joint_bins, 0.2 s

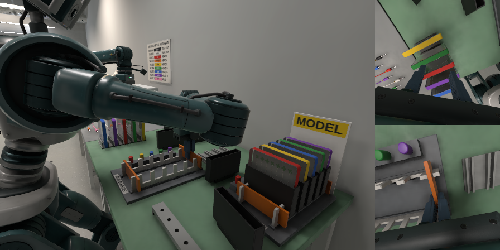R joints 76 36 -86 108 -102 90 -19, 419 -117 50, 1 0 -100, 100 1 1, 5. L joints 127 71 -108 133 -70 94 22, 310 262 212, 0 0 -100, -64 -77 0, 50. Torso joints 349. Base. Camera 54 -651 358, 53 80 -28, 84 -55 1

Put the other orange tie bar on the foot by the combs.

126 128 126 127 125 126 128 51 128 128 128 128 128 128 128 116 128 128 128 128
